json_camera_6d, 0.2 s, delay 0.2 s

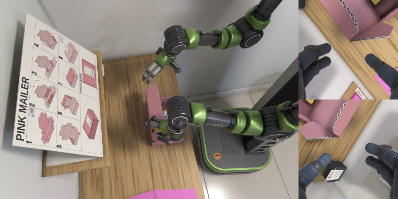R 4 -97 1002, -55 64 55, -44 34 -83, 53, tips 0 -36 145, 12 34 146, -12 35 147. L 21 129 925, -51 17 84, 61 77 21, 53, tips 0 36 145, 12 -35 147, -12 -35 146. Base. Camera 1966, -5 -43 -90
{"right": {"position": [0.004, -0.097, 1.002], "rotation": [0.714, 0.694, -0.094, -0.439, 0.339, -0.832], "gripper": 0.053, "thumb": [0.000, -0.036, 0.145], "index": [0.012, 0.034, 0.146], "middle": [-0.012, 0.035, 0.147]}, "left": {"position": [0.021, 0.129, 0.925], "rotation": [0.612, -0.619, 0.493, 0.607, 0.767, 0.209], "gripper": 0.053, "thumb": [0.000, 0.036, 0.145], "index": [0.012, -0.035, 0.147], "middle": [-0.012, -0.035, 0.146]}, "base": [0.000, 0.000, 0.000]}

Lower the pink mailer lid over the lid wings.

{"right": {"position": [-0.012, -0.077, 1.021], "rotation": [0.801, 0.591, -0.093, -0.415, 0.437, -0.798], "gripper": 0.053, "thumb": [0.000, -0.036, 0.145], "index": [0.012, 0.035, 0.146], "middle": [-0.012, 0.035, 0.147]}, "left": {"position": [0.018, 0.117, 0.927], "rotation": [0.596, -0.641, 0.484, 0.619, 0.751, 0.231], "gripper": 0.054, "thumb": [0.000, 0.036, 0.145], "index": [0.012, -0.035, 0.147], "middle": [-0.012, -0.035, 0.146]}, "base": [0.000, 0.000, 0.000]}
